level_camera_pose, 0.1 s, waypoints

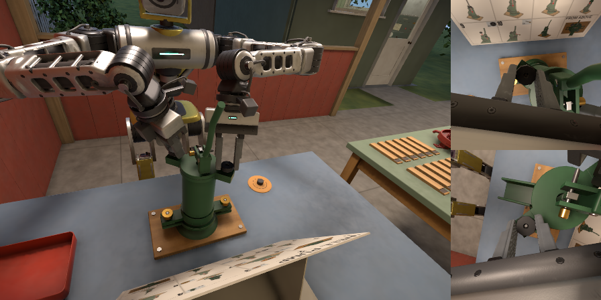R -87 316 425, 25 93 28, 74 0 -67, 28. L 39 316 385, 2 93 -37, -100 0 -6, 29. Base. Camera 570, 6 58 81, 99 -11 0
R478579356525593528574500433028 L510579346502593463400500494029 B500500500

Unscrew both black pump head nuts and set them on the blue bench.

R478579356522593531581500441038 L510579346507593463401500483039
